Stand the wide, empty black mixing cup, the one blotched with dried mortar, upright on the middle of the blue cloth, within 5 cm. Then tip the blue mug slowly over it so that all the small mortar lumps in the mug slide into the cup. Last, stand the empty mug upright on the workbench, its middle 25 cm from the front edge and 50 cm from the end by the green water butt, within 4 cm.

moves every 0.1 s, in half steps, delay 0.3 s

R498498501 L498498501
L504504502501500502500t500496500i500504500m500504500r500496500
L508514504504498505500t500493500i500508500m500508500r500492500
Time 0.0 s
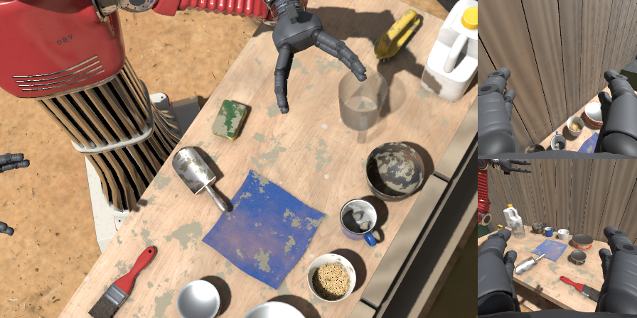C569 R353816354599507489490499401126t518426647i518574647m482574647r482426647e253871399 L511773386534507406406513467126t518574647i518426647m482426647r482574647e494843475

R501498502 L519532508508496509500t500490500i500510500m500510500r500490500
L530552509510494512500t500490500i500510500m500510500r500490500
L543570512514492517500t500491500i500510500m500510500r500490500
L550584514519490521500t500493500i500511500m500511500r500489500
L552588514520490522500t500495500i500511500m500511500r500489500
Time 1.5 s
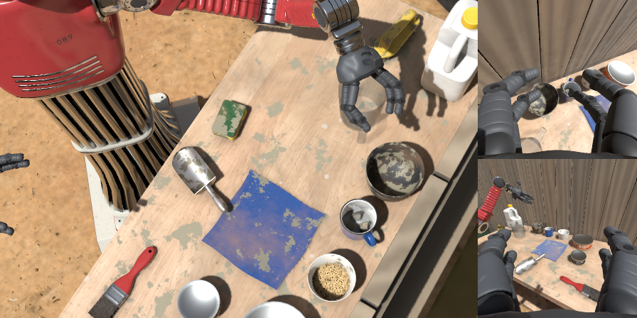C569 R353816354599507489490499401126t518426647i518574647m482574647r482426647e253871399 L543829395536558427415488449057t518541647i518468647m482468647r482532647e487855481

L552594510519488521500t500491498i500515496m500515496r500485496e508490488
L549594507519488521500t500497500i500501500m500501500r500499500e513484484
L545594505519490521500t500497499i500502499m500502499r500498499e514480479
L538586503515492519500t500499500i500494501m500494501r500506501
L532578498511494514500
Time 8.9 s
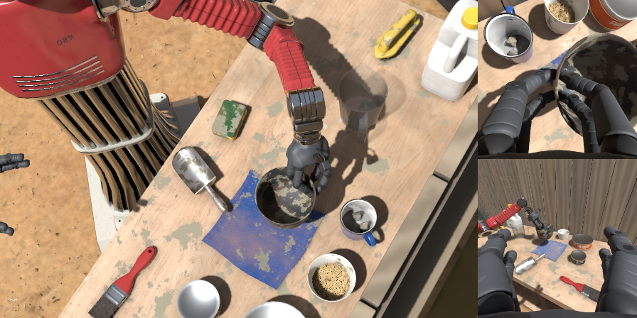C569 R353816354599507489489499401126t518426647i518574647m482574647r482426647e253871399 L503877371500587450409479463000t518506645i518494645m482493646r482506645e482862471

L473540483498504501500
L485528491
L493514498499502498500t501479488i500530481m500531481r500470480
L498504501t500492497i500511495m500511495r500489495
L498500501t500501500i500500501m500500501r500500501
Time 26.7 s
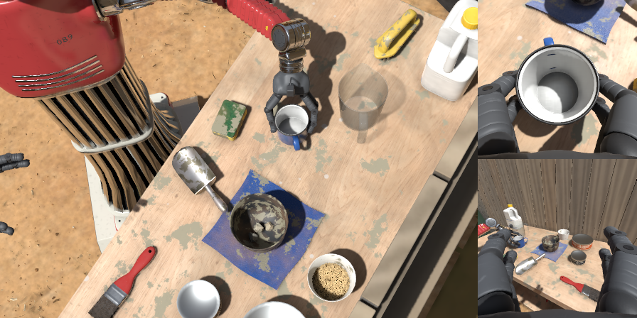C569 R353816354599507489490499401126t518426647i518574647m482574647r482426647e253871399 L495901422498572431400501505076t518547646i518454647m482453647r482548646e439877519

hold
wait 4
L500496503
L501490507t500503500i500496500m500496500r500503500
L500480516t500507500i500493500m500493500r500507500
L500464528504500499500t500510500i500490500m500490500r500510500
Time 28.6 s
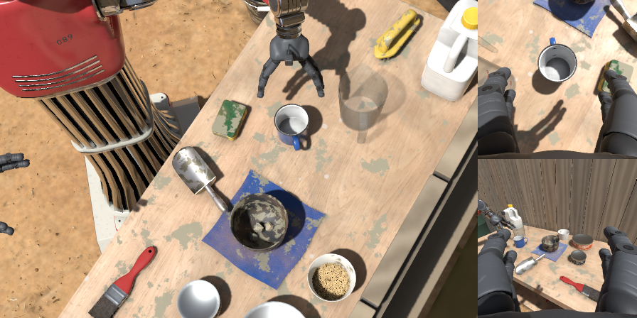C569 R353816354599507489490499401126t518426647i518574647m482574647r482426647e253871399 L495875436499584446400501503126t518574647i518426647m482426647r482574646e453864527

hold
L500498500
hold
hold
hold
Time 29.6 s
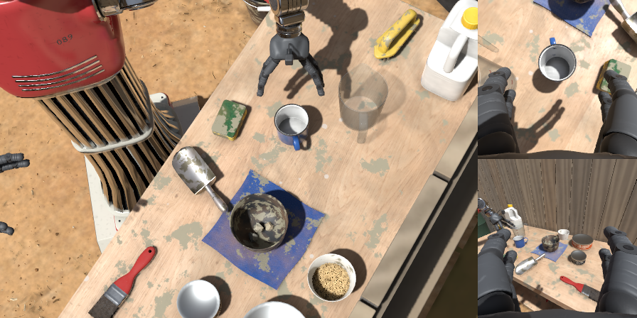C569 R353816354599507489490499401126t518426647i518574647m482574647r482426647e253871399 L495874436498585448400500504126t518574647i518426647m482426647r482574646e455862526

done
